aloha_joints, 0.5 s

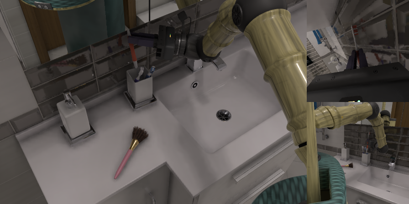R joints 64 69 0 80 -71 -87 35, 522 -485 242, 99 12 11, 13 -98 -11, 9. Torso joints 850. Camera 322 231 833, 12 -63 -76, -98 -19 0
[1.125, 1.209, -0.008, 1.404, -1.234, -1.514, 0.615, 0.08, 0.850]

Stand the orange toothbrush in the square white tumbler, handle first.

[1.132, 1.286, -0.013, 1.379, -1.237, -1.539, 0.565, 0.00, 0.850]
